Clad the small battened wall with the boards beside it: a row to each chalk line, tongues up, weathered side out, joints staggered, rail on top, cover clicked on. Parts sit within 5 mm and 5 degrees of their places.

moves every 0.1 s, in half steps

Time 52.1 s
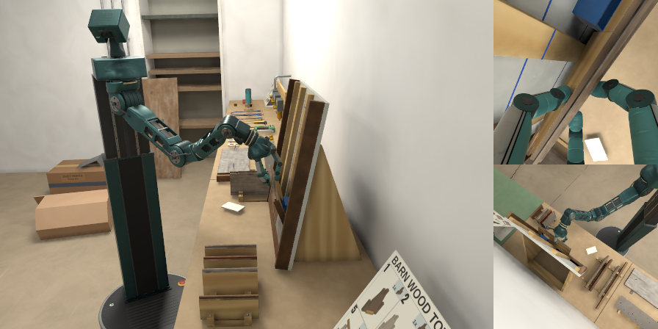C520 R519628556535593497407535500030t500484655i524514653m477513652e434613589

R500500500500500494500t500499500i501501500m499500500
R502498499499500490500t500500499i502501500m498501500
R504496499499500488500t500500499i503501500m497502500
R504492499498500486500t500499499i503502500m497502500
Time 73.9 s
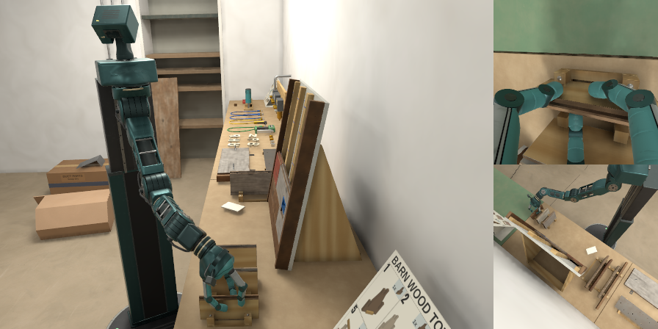C520 R486672448534593489420535550036t500474653i523513652m477513653e423620522

R499508504
hold
hold
hold
Rt500501500i499500500m514492500
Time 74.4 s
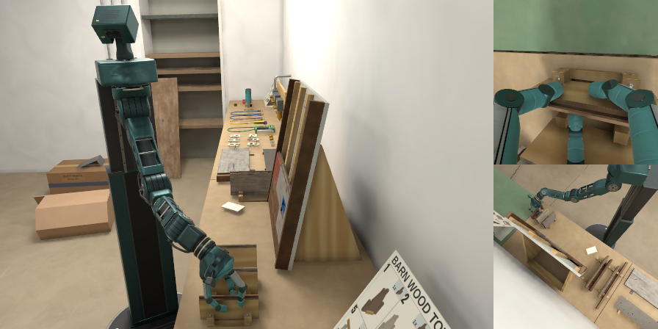C520 R486672449534593489420535550036t500474653i523513652m478513653e423621523

hold
Rm515491498
Rm518490495
Rt500502499i498499500m519489493
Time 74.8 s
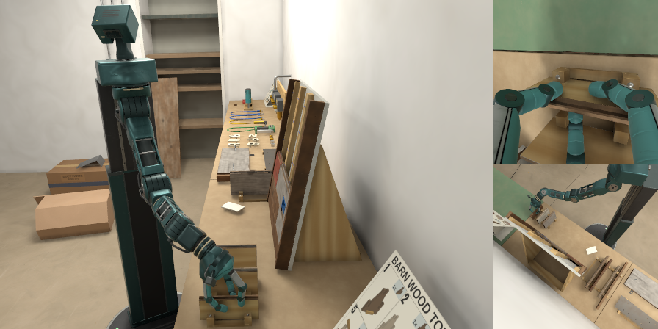C520 R486672449534593490420535550030t500473653i523514653m485508656e423621523

Rt500503499i496498500m519489492
Rt500505498i495497499
Rt500507497i493496498
Rt500508497i493496497
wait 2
R502482499
R502460499
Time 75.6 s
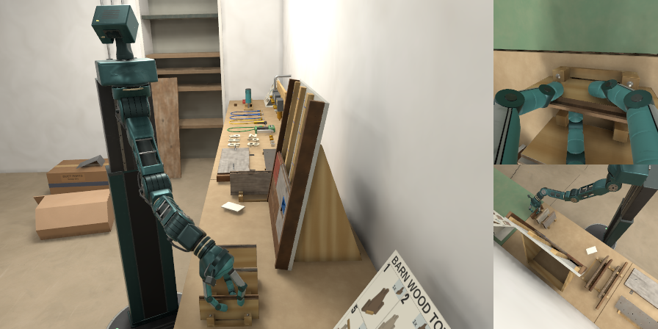C520 R486671449534594490420534550029t500474652i523513653m485508657e423621523

R502432501499496498500
R504414507499492498500
R513412525497482497500
R522420544495470495500
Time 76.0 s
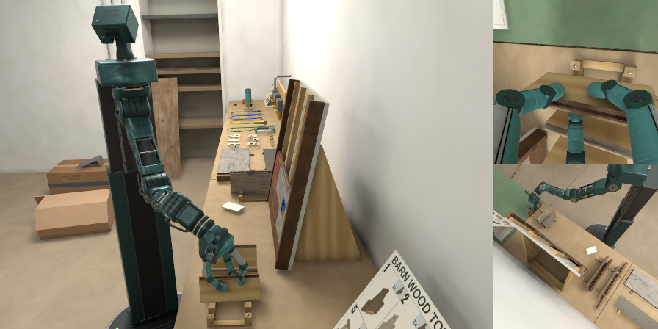C520 R487655451536593491418536544028t500476652i522513653m485509657e424620522

R523434554494464493500
R524442556496462493500
R522450556496462493500
R522452556496464493500
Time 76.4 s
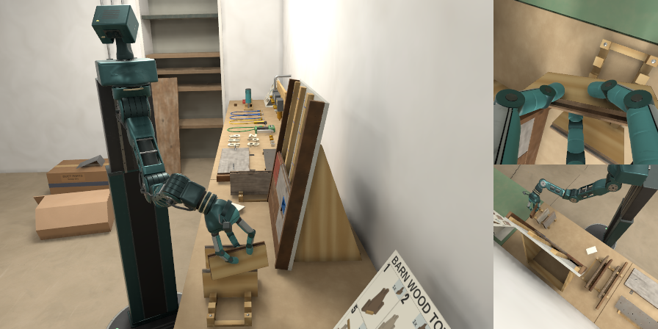C520 R493641463542591498411542518028t500476652i522513653m485509657e424620523

R521456561496464493500
R521458563496462493500
R519460563494462493500
R519462561494464493500
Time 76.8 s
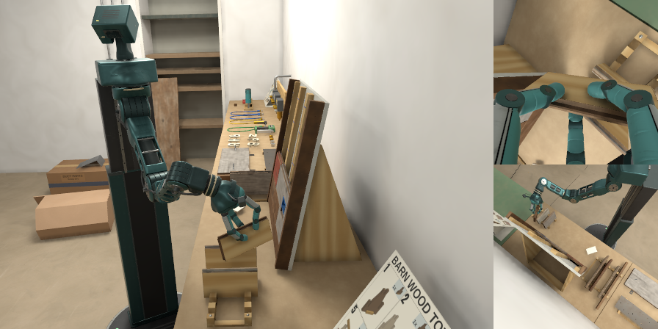C520 R497632477546588506412547491028t500476652i522513653m485509657e427619523

R519464561496464493500
R519466563496462493500
R519466563494462491500
R520464565494464491500
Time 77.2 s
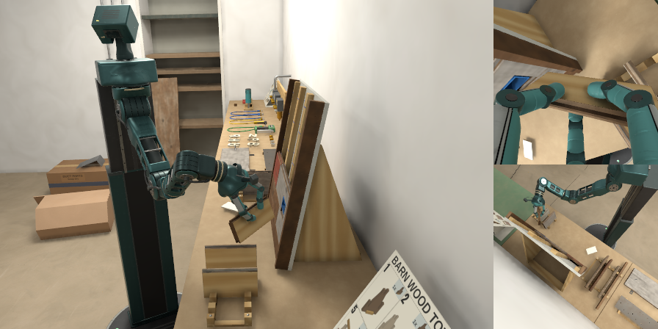C520 R501625491548586515421550465028t500476652i522513653m485509657e430618524

R520464565494464493500
R520466565494464493500
R520468565494464493500
R522470566494464491500
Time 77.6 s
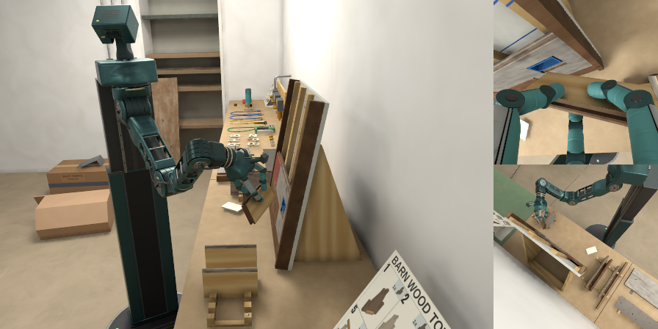C520 R506617506548585524436552443028t500476652i522513653m485509657e435615526

R527472567494464491500
R531472568494464491500
R537474567491466490500
R538480564491468490500
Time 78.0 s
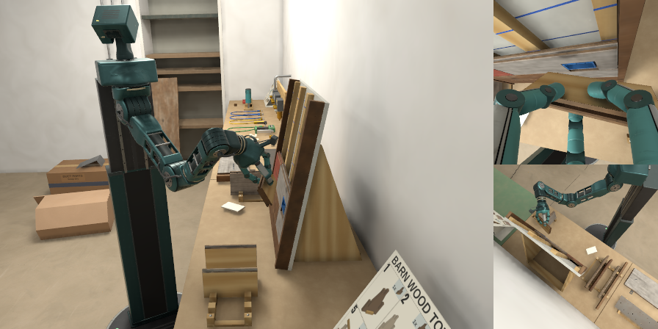C520 R513611520546583531457551426028t500476652i522513653m485509657e443612529

R536486556492474492500
R531490543494480493500
R519496524497488497500
hold
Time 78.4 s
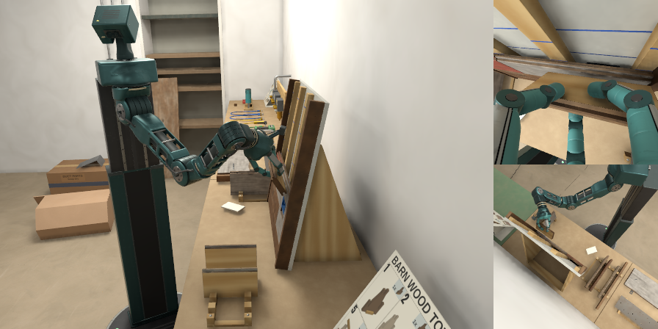C520 R519609530545583534472549418028t500476652i522513653m485509657e449609532

hold
R498498499
R500498500
R512502499499502502500
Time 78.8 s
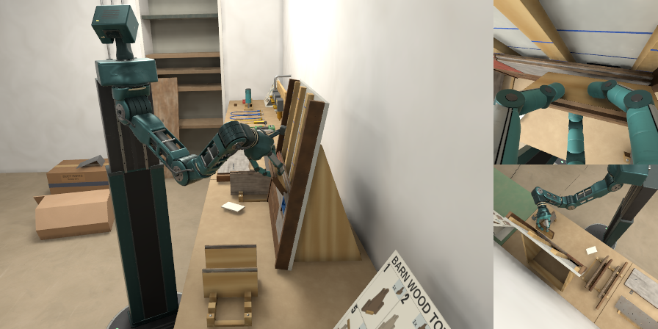C520 R519609530545583534472549418028t500476652i522513653m485509657e449609532

R524506498499504504500
R528506496500504506500
R526504495500502506500
R518502491
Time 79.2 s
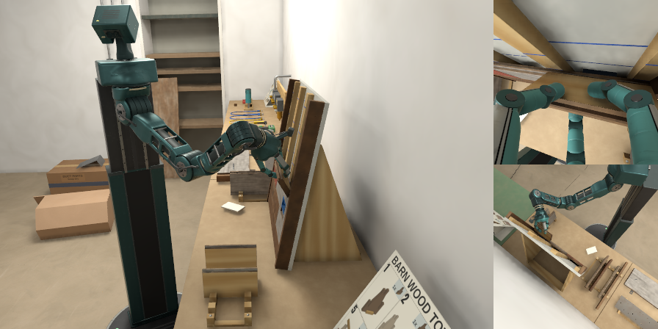C520 R524611529542585533468548418028t500476652i522513653m485509657e452605533

R508502490
R502502493
R499506496
R499510496
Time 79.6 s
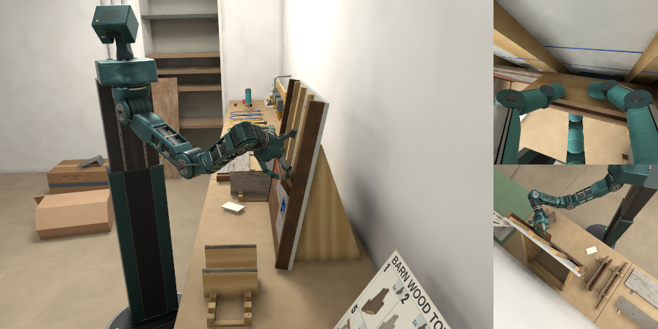C520 R526611528542585533468547418028t500476652i522513653m485509657e453603532

R499510496
R499506498
hold
hold
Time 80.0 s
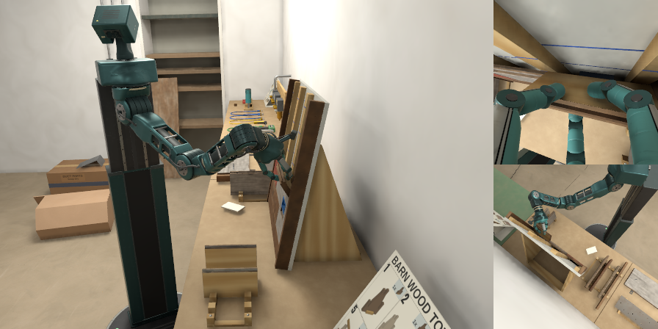C520 R526612528542585533468547418027t500476652i522513652m485509657e452604532

R499502498t500499501i501500500m510494496
Rt500499500i499500500m501500500
Ri501500500m499500500
Rt500499499i501501500m499501499
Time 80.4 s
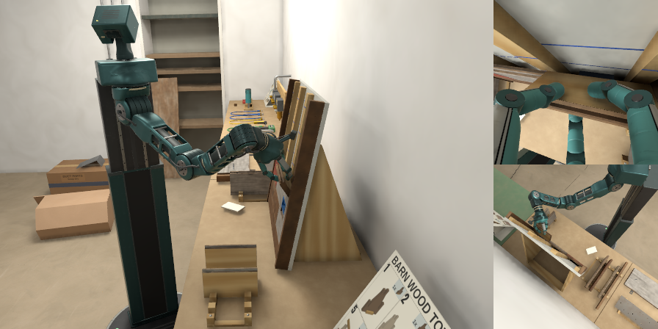C520 R525612528542585533468547418030t500475652i522513652m483510658e452604532

R502500499499500498500t500498500i503501500m499500499
R504496499499500496500t500497500i503502500m499501499
R504492501500500494500t500497500i504502500m497501499
R505490503500500494500t500499500i502501500
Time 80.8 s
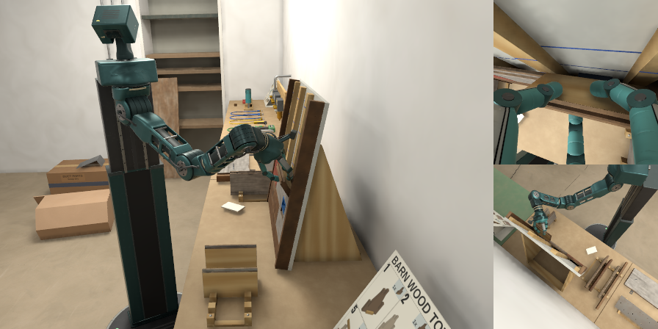C520 R526612528544584532469548418036t500472652i525515653m481511657e452604532

R507490502500500492500t500502500i499500500m499501500
R509488502499500490500t500503500i498499500
R508488500500502485500t500503500i497498500
R510486499500500484500
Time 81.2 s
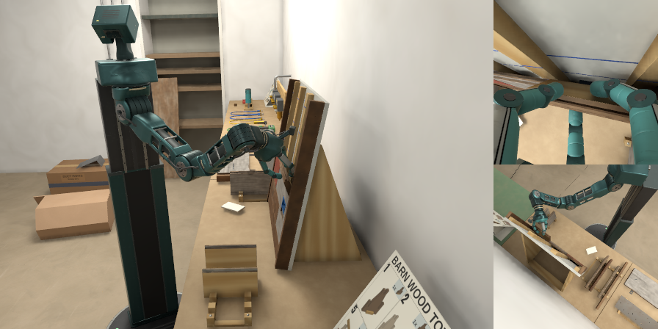C520 R528609528551580532473550418034t500475652i524514653m480512657e451606533

R513486501499500482500m501500499
R515488500501500479500t500499501m500500498
R518494499501500479500m498501497
R518496499501500481500m495503497
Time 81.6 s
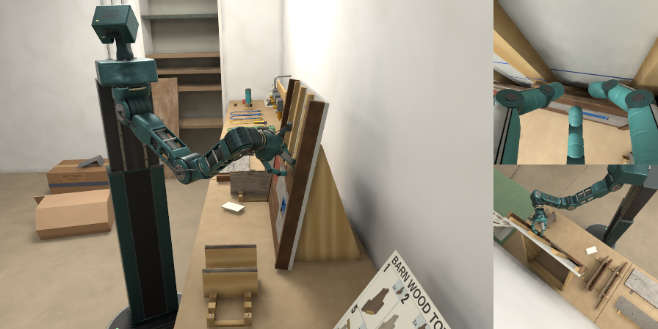C520 R532607528562572532481553418033t500475652i523513653m480511655e450608533

R511498501501500489500t500499500
Rm498501499
hold
R500500500
R496498499
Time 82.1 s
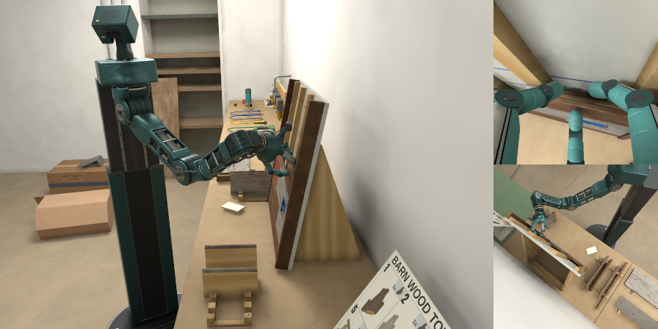C520 R533606528565569532483554418036t500474652i523513653m477513653e450609533

R475488501
R452480505
R438484525496498499500
R440498552493496498500
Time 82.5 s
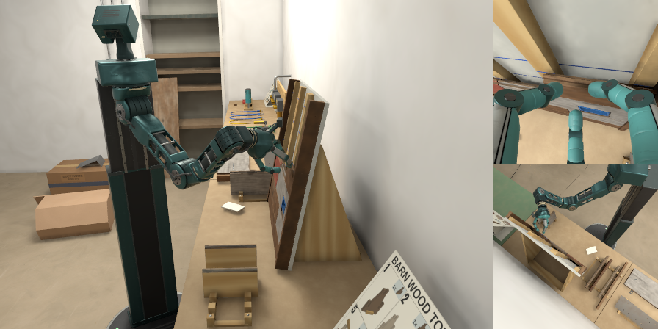C520 R525603530565569531484553417036t500474652i523513653m477513653e446614533

R457516576491494496500
R475530590489492497500
R488538594489492499500
R496540592490492501500
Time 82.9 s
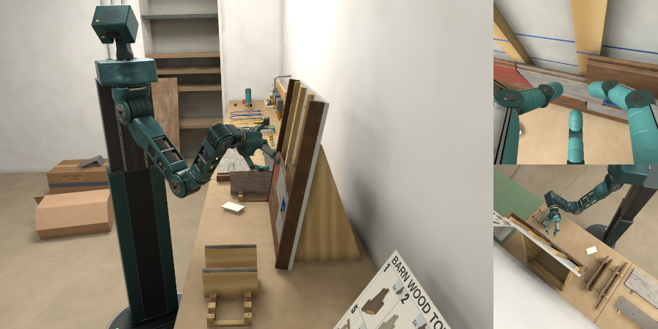C520 R518609548566570529488547412036t500474652i523513653m477513653e443625544

R500536583490492501500
R500530568490494501500
R500516539494496500500
hold
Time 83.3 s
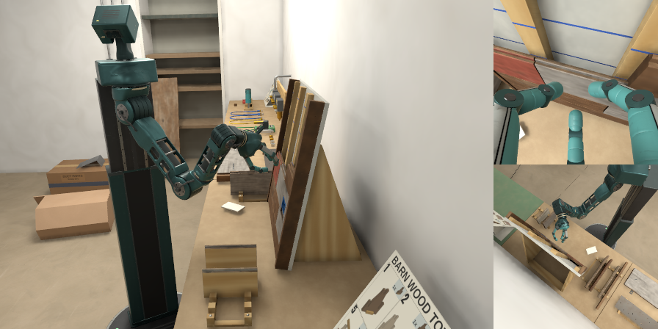C520 R518615563565572526492540409036t500474652i523513653m477513653e443631553

R500502500
hold
hold
R500498500 B494500500
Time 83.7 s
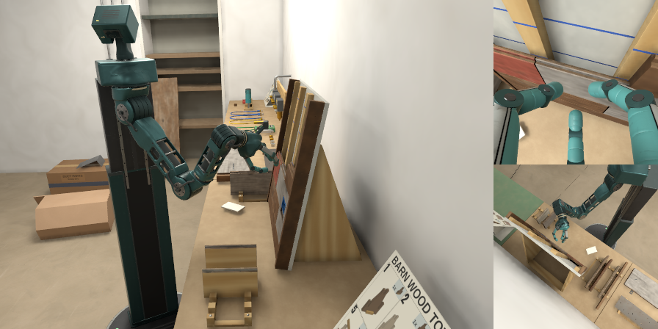C520 R518615563564572527492541409036t500474652i523513653m477513653e443631553

B483500500
B471500500
B461500500
B452500500
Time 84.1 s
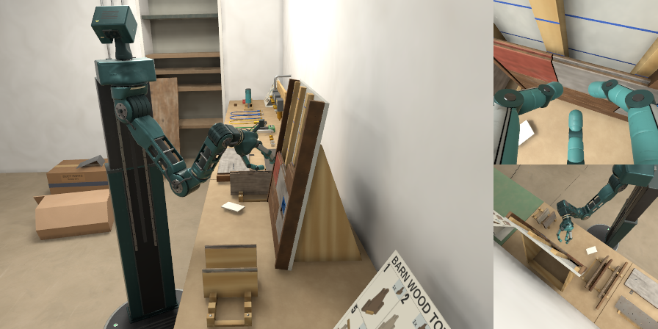C520 R513615572564572527492541409036t500474652i523513653m477513653e438631563

B444500501
B439500501
B436500501
B435500500
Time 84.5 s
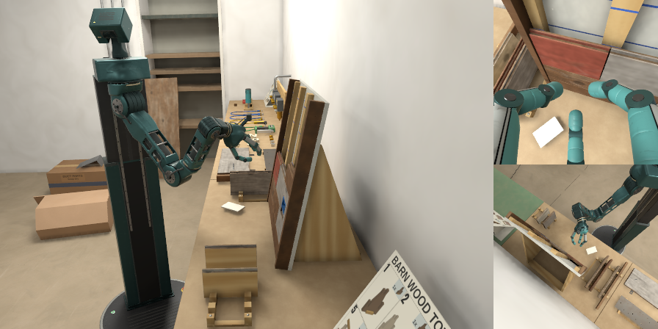C520 R502615596564572527493541409036t500474652i523513653m477513653e427631587

B436500500
B439500500
B445500500
B453500500
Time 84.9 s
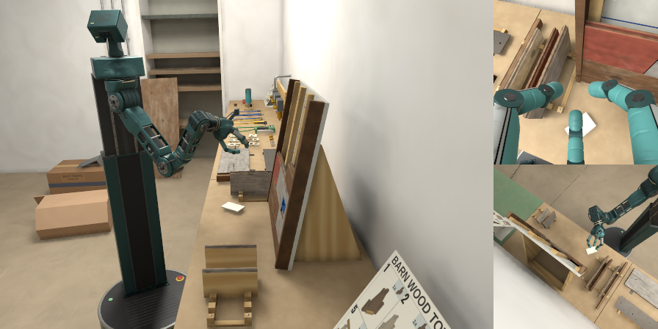C520 R490615621564572527493540409036t500474652i523513653m477513653e415631611

B462500500
B473500500
B485500500
hold
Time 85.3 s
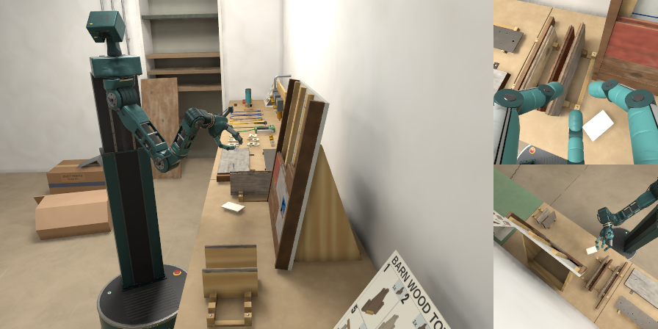C520 R484615632565572526493540409036t500474652i523513653m477513653e410631622

hold
hold
hold
hold
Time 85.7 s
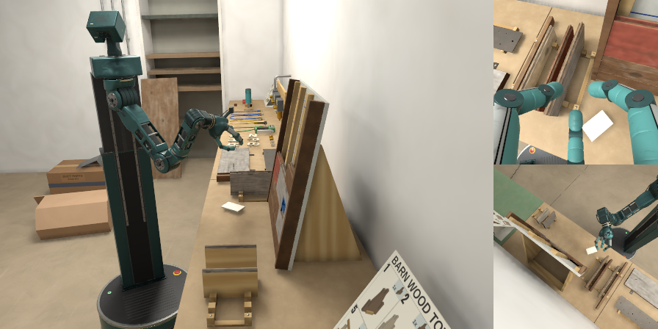C520 R485615631564572527493541409036t500474652i523513653m477513653e410631622

R510514522498498501500
R526530541496496499500
R538544554494494500500
R544550563492494500500
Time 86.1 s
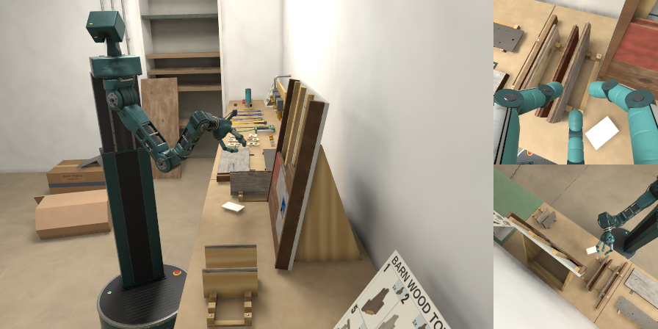C520 R490621638564572526495538408036t500474652i523513653m477513653e411633627

R544554569490494503500
R540554572490494501500
R540554570490494501500
R542554569488494503500
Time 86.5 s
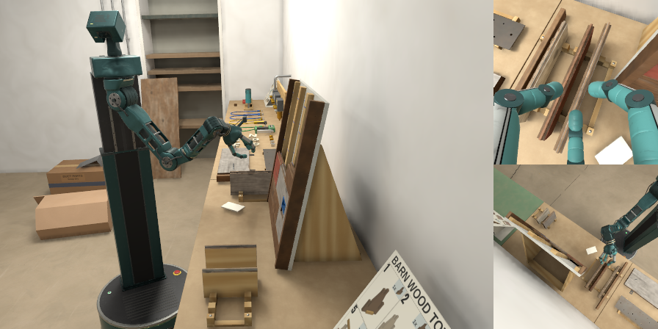C520 R499633654561575524499531405036t500474652i523513653m477513653e412634637

R542554569489494505500
R540556570487494506500
R538556571485494506500
R535558569486494508500
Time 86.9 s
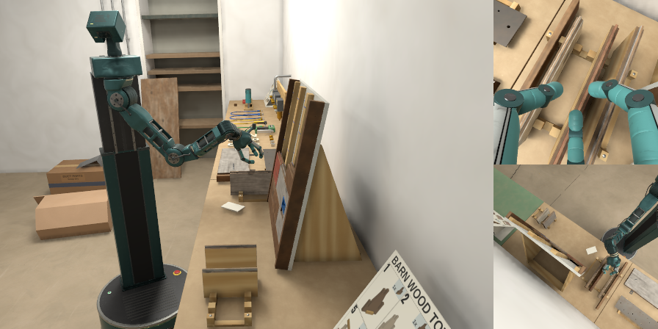C520 R508646669557580519502521402036t500474652i523513653m477513653e417632647

R532556564486494508500
R528556557486496508500
R523550546488496508500
R517542533491496505500
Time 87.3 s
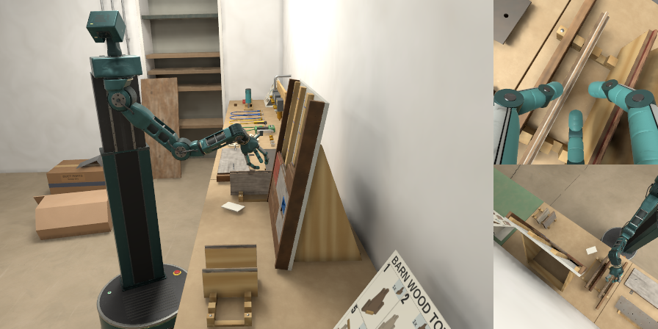C520 R514658681551585512505511401036t500474652i523513653m477513653e422627654

R509524516
hold
R498498499500500500500
R499498498
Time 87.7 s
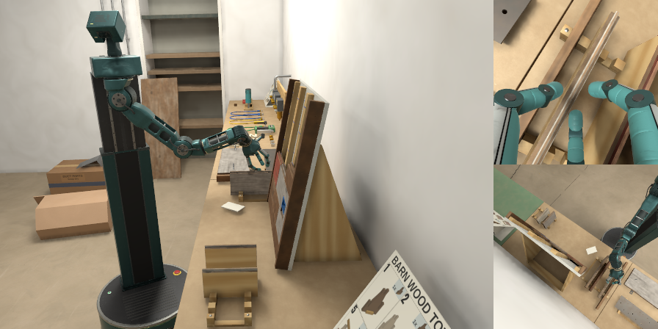C520 R515661683550586510506509401036t500474652i523513653m477513653e423626656

hold
R500502500
R499518496
R496534493
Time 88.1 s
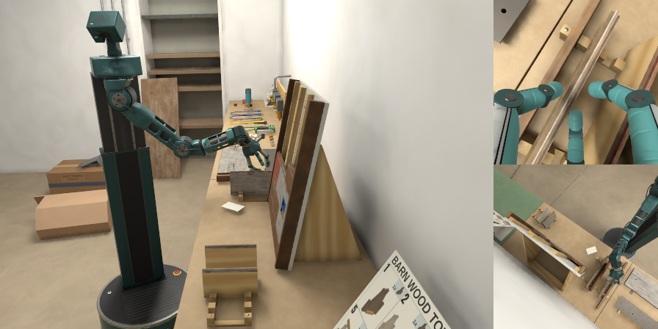C520 R515663683550586510506509401036t500474652i523513653m477513653e423627655

R496540493
R499538496
R500530500
R501522502
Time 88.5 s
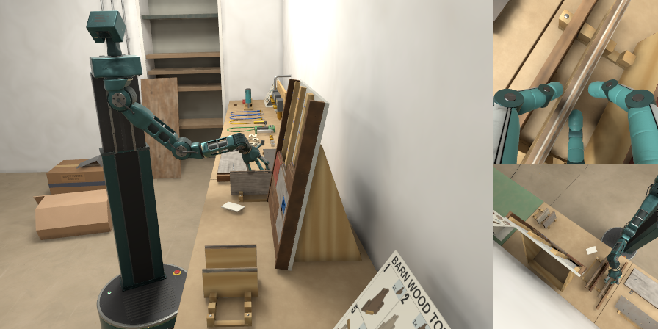C520 R515671682550586510506509401036t500474652i523513653m477513653e421628655

R499514504
R499508504
hold
hold
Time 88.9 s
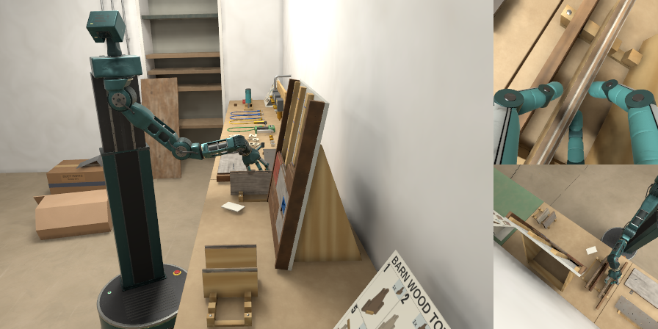C520 R515673683550586510506509401036t500474652i523513653m477513653e421628655

hold
Rt500520499i499500500m501499500
hold
hold
Rt500521494i498499499m502499499
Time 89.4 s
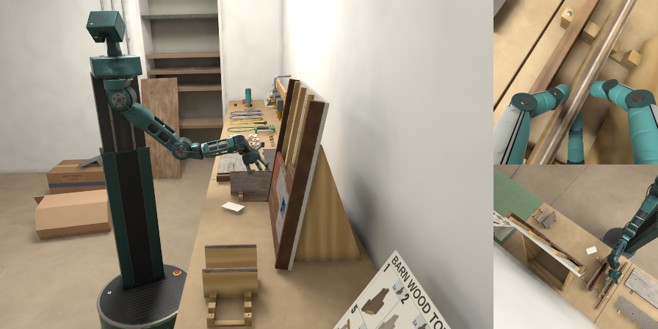C520 R515672683550586510506509401031t500484655i524514653m476514653e421628655

Rt500529489i496498499m504498499
Rt500533484i494497498m505497498
Rt500539476i492495497m507496497
Rt500542468i489494496m509495495
Ri487493495m511493494
hold
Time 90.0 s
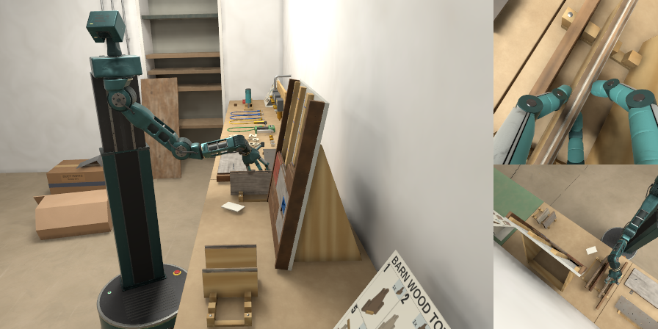C520 R515672683550586511506509401030t500486656i525514653m475514653e421628655

R499502498501500502500t500513491i495497498m505497499
Rt500518486i493496497m507496499
R499498498t500523482i491495497m509495499
R499482498t500530477i489494496m510494498
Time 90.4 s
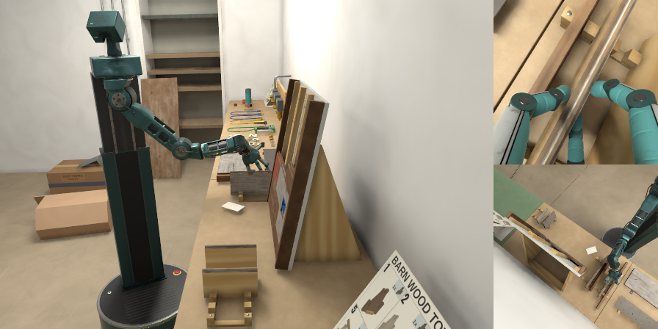C520 R515673683550586511505509401030t500485653i524514653m477514653e421628655

R499458498t500536474i487493496m511494497
R497432497499500498500t500536476i486492495m512493495
R490414494501504498500
R471410483503516497500i497498499m502499498
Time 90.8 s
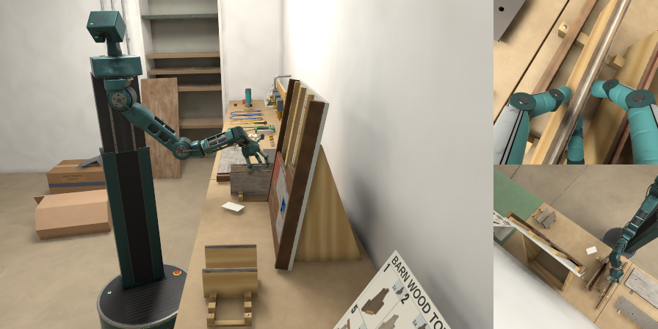C520 R514660682551586510503510401029t500486652i524514653m477513654e422628655

R450416470505528495500i496497498m503498496
R434428464505536495500i493496498m504498495
R427436462505538495500i490494497m507496495
R427444460505536495500i488493496m511494495
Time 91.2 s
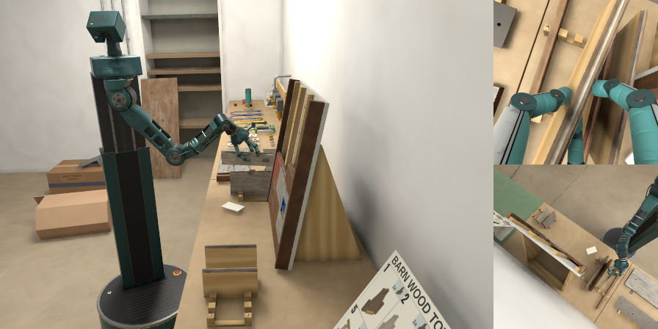C520 R501643675555583500480513403031t500487652i525514653m474515652e412636655

R432450454505536495500i485492494m514492495
R439456452505538495500
R447462450507538494500
R458464445507538494500
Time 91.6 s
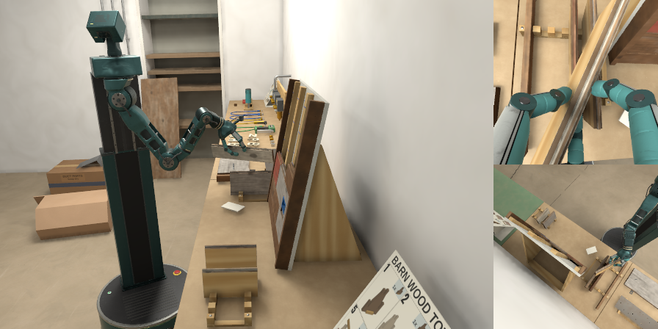C520 R488633664558581488455519413030t500487652i525514653m475514652e405641654

R470466442507536494500
R483470438507536494500
R496472433507538494500
R509472427506538492500
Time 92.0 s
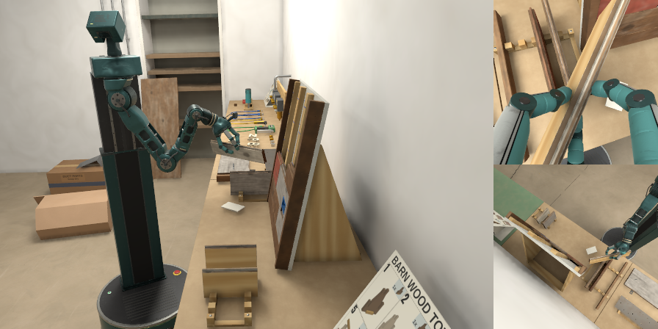C520 R484627650556579477434526429030t500487652i525514653m475514652e404641651

R519474424506536492500
R530474419506536492500
R537474415506536490500
R545476413506534490500
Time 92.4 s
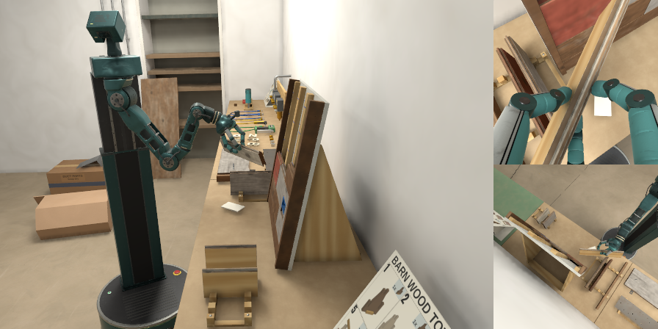C520 R490621633553577466420534451030t500487652i525514653m475514652e409638647

R549476412506534490500
R552476411506534490500
R552476411506534490500
R552476409506534490500
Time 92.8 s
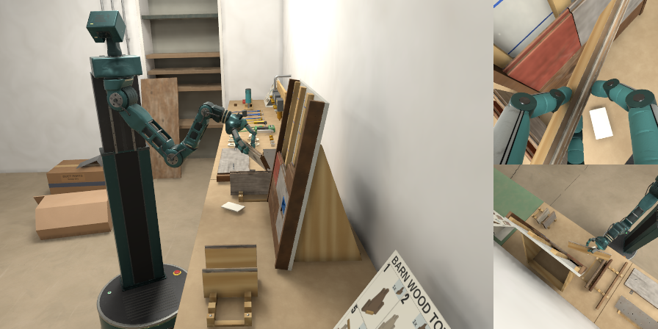C520 R501616613548576457412541475030t500487652i525514653m475514652e417631641

R552476409506532490500
R550478412505530488500
R546478417503528489500
R537482432504524491500
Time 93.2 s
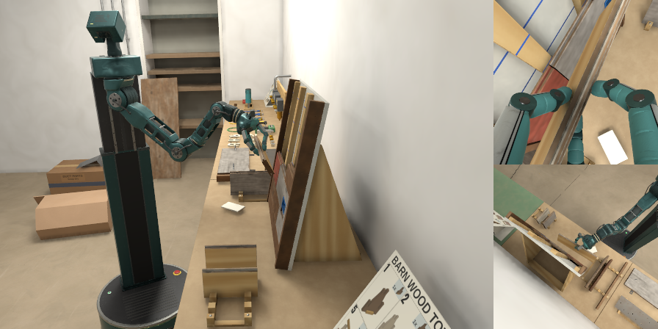C520 R511612593543575449412548497030t500487652i525514653m475514652e425622635

R529484446502518493500
R515490471501510496500
R504496493
hold
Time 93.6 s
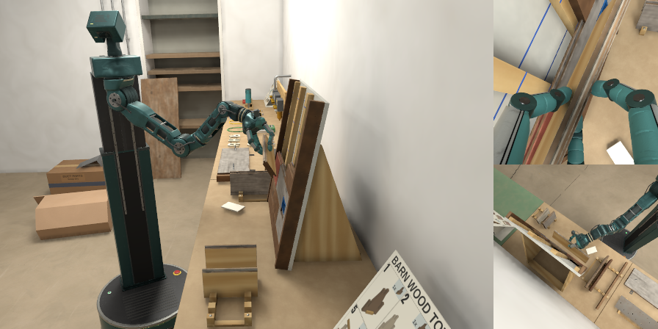C520 R515610585540574447414551506030t500487652i525514653m475514652e428617632

hold
hold
R503502503495502497500
R506504507491504498500
